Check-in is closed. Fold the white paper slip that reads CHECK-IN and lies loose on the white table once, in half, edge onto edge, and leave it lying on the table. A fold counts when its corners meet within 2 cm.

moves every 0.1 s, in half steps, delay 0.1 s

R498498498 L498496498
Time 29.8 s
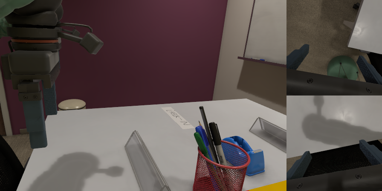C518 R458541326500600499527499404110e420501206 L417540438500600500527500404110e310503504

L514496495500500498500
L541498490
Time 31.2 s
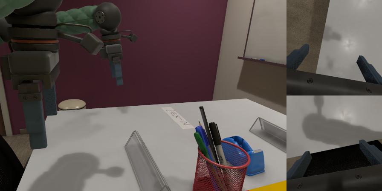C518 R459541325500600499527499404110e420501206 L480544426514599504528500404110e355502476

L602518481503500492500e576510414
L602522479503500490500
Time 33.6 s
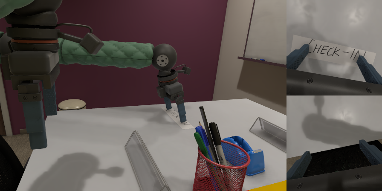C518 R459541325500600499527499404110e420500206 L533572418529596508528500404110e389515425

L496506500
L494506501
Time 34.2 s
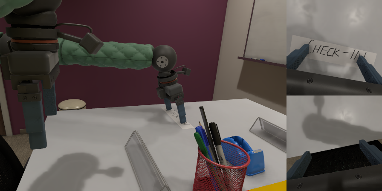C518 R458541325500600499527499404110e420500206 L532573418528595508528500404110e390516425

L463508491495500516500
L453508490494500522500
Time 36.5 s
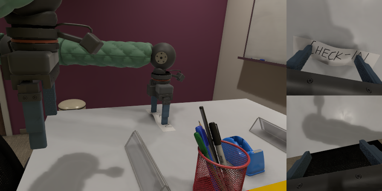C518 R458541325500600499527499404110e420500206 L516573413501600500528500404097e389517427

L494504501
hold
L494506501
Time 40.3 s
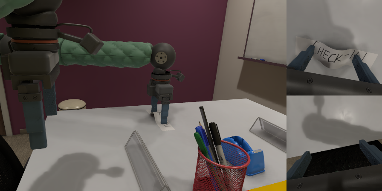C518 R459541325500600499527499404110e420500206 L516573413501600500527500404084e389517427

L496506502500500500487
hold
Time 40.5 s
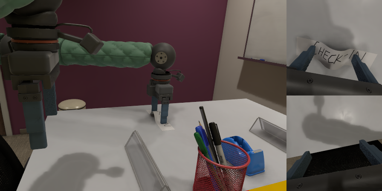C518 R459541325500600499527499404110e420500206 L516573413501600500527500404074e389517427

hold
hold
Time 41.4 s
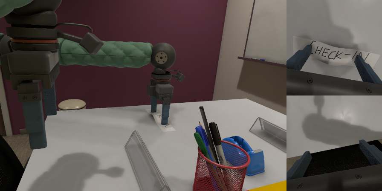C518 R459541325500600499527499404110e420500206 L516573413500600500528500404098e389517427

L496500502
L496496502500500500507
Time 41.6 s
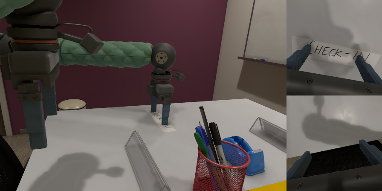C518 R459541325500600499527499404110e420500206 L516573413500600500527500404103e389517427

L496494498
L497490494
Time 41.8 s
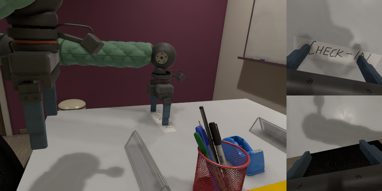C518 R459541325500600499527499404110e420500206 L516573413500600500528500404109e389517427

hold
hold
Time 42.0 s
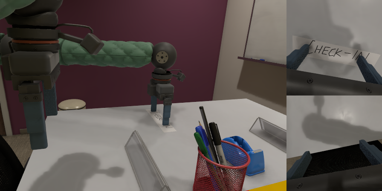C518 R459541325500600499527499404110e420500206 L516572412500600500528500404109e389517426

hold
hold
hold
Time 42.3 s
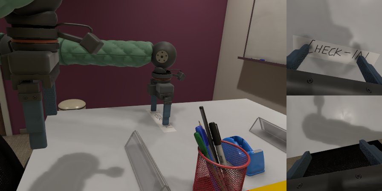C518 R459541325500600499527499404110e420500206 L516572412500600500528500404109e389516426

L494496499
L492494501
L492494501
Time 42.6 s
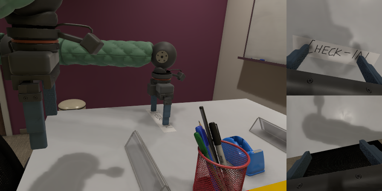C518 R459541325500600499527499404110e420500206 L516572412500600500528500404109e389517427

hold
hold
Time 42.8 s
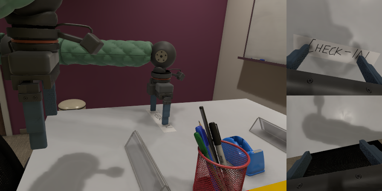C518 R459541325500600499527499404110e420500206 L516572412500600500528500404109e389516427

L500500496
L503502494
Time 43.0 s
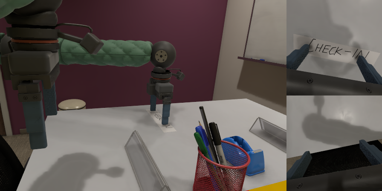C518 R459541325500600499527499404110e420500206 L516572412500600500528500404109e389516427

hold
L496498500
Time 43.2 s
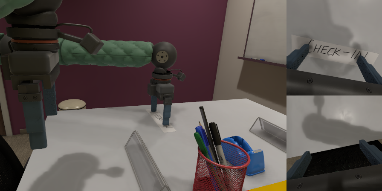C518 R459541325500600499527499404110e420500206 L517573411500600500528500404109e389517425

hold
hold
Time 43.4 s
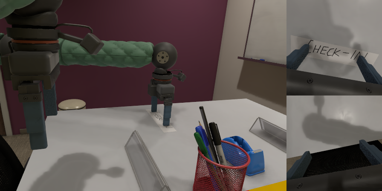C518 R459541325500600499527499404110e420500206 L517573411500600500528500404109e389517425

hold
L496502500
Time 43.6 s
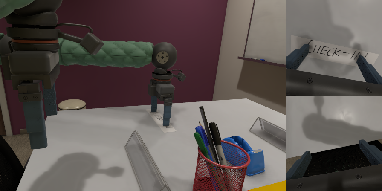C518 R459541325500600499527499404110e420500206 L517573412500600500528500404109e389517425

L496508500
L494510499
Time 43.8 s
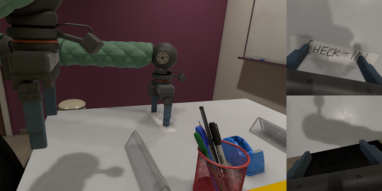C518 R459541325500600499527499404110e420500206 L517573411500600500528500404109e389517425

L494510499
hold
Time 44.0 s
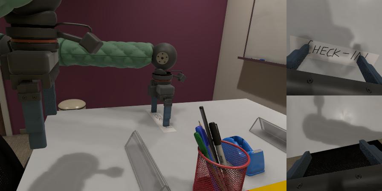C518 R458541325500600499527499404110e420500206 L517573411500600500528500404109e389517425

L496508500500500500494
hold
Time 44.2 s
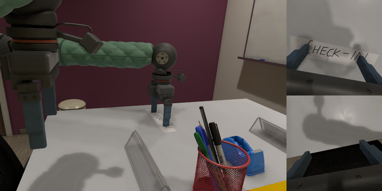C518 R458541325500600499527499404110e420500206 L517573411500600500528500404109e390517425

hold
L494506501
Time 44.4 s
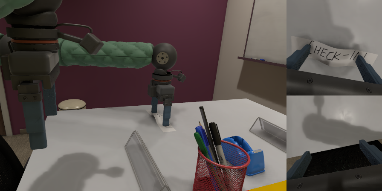C518 R459541325500600499527499404110e420500207 L517573411500600500527500404104e390517425

L494506501500500500490
hold
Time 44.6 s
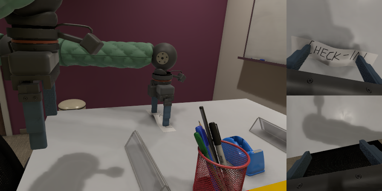C518 R459541325500600499527499404110e420500207 L517573411500600500527500404096e390517425

hold
hold
L496504502500500500490
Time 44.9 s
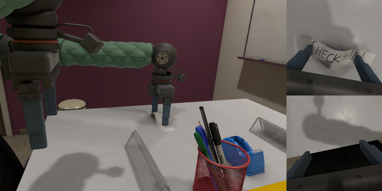C518 R459541325500600499527499404110e420500207 L517573411500600500527500404094e389517425

L496506502500500500490
L496506500500500500497
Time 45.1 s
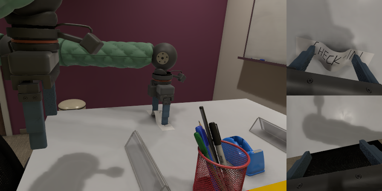C518 R459541325500600499527499404110e420500206 L517573411500600500527500404085e390517425

hold
hold
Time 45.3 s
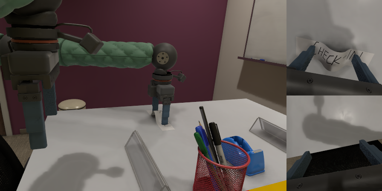C518 R458541325500600499527499404110e420500206 L517573411500600500527500404083e390517425

L494504501
L494504501500500500490
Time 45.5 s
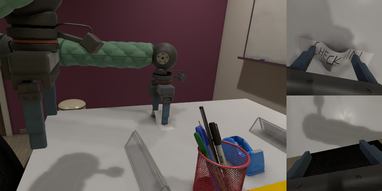C518 R459541325500600499527499404110e420500207 L517573411500600500527500404082e390517425

L496506502500500500490
L496506500500500500497
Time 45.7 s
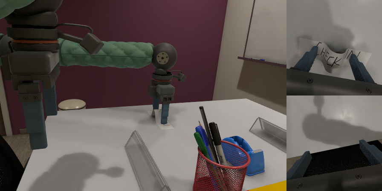C518 R459541325500600499527499404110e420500207 L517573411500600500527500404072e390517425

hold
hold
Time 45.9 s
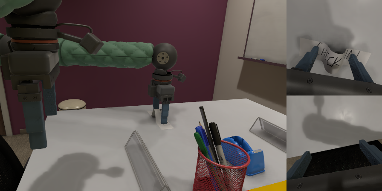C518 R459541325500600499527499404110e420500206 L517573411500600500527500404070e390517425

hold
L494496501500500500497
L494492501500500500490
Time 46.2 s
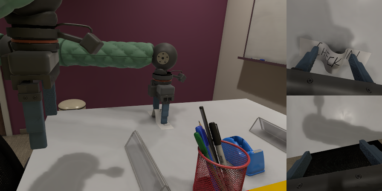C518 R459541325500600499527499404110e420500207 L517573411500600500527500404067e390517424

L494484501500500498490
L494474499500500498490
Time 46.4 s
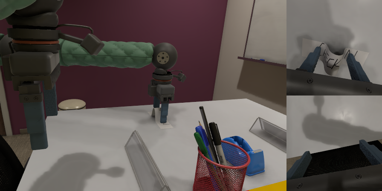C518 R459541325500600499527499404110e420500206 L517573411500600500527500404057e390517425

L494468499500500500490
L496464500500500500490
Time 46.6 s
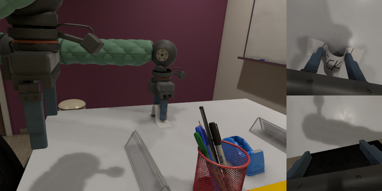C518 R459541325500600499527499404110e420500206 L517570411501600500527500404047e389516426

L496464500500500500490
L496462502500500500490
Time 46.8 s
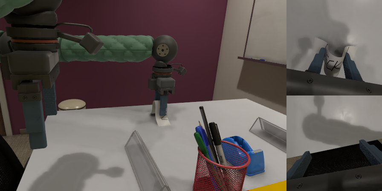C518 R459541325500600499527499404110e420500206 L517566411500600500527500404037e389515426

L496464502498500500490
L496466500498500500490
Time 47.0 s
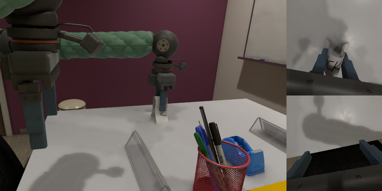C518 R459541325500600499527499404110e420500206 L517563411500600500527500404027e389513426

L494474499500500500490
L494480499500500500490
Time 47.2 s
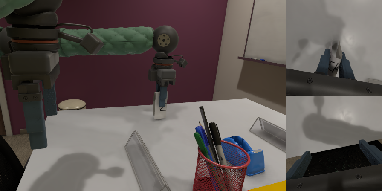C518 R459541325500600499527499404110e420500206 L517560411500600500527500404017e390511426

L496486502500500500491
L496494500500500500495
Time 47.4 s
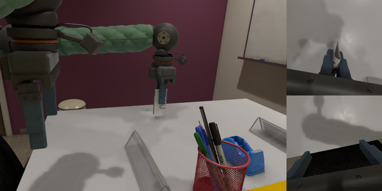C518 R459541325500600499527499404110e420500206 L517558411500600500527500404008e389510426

hold
hold
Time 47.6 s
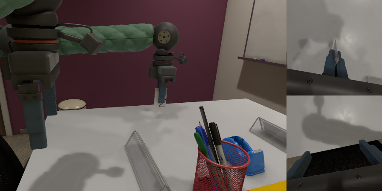C518 R459541325500600499527499404110e420500206 L517558411500600500527500404002e390510425

L496496500486500495500
L498496496473500492500
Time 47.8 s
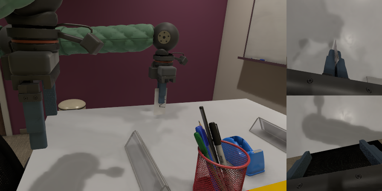C518 R459541325500600499527499404110e420500206 L517558411500600499527499404002e390510425

L498502498467498491500
L499508492465500489500e497528506
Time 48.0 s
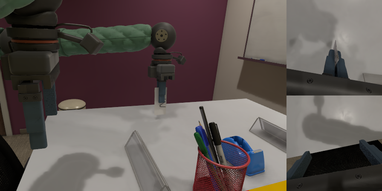C518 R459541325500600499527499404110e420500206 L517558411504599487527487405002e388512429

L499510492463500489500
L498510496463500489500
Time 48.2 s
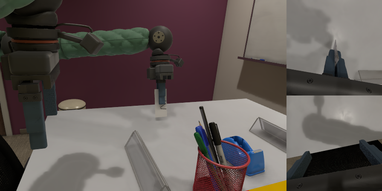C518 R459541325500600499527499404110e420500206 L517559410508596475526473407002e386515433

L496516502465500491500
L495518506463500491500
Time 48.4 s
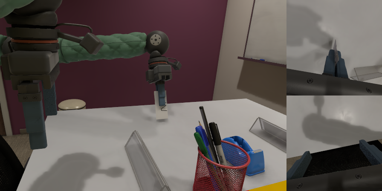C518 R459541325500600499527499404110e420500206 L518561409511592462525460412002e385519436

L493520507461500489500
L491522511463500489500
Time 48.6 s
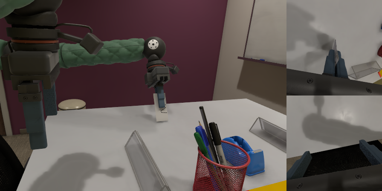C518 R459541325500600499527499404110e420500206 L517563410514585449524447418002e383524439

L493520515465500489500
L493518513467500491500
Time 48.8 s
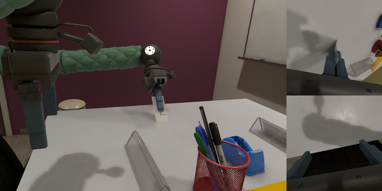C518 R459541325500600499527499404110e420500206 L517566411518577439521436426002e380530442

L493510511478498494500
hold
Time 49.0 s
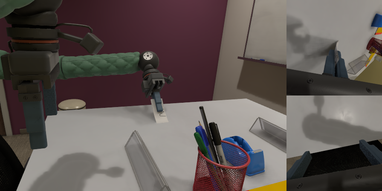C518 R459541325500600499527499404110e420500206 L516568413520569430519428434002e379535443

hold
hold
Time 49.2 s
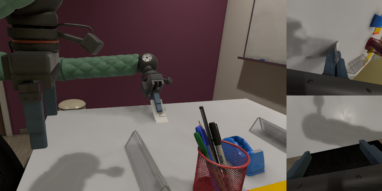C518 R459541325500600499527499404110e420500206 L516568413521568430519427435002e378537444

L496498500500500500515
hold
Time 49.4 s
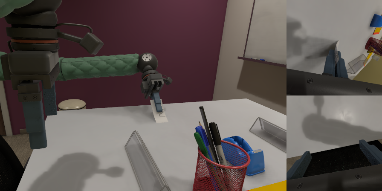C518 R458541325500600499527499404110e420500206 L516568413521568430519427435002e378537444

hold
hold
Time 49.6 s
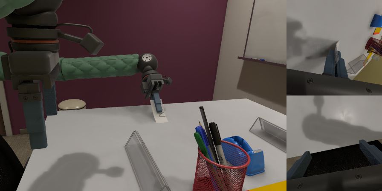C518 R459541325500600499527499404110e420500206 L516568413521568430519427435002e378537444

hold
hold
hold
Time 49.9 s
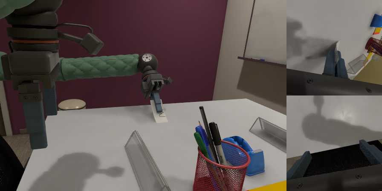C518 R459541325500600499527499404110e420500206 L516568413521568430519427435005e378537444

hold
L496494500502500500522
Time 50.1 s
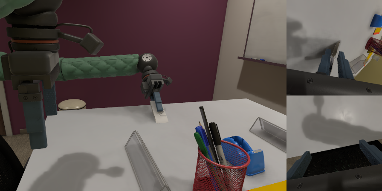C518 R459541325500600499527499404110e420500206 L516568413521568430519427435017e378537444

L496492504514502503500
L493490507528502506523
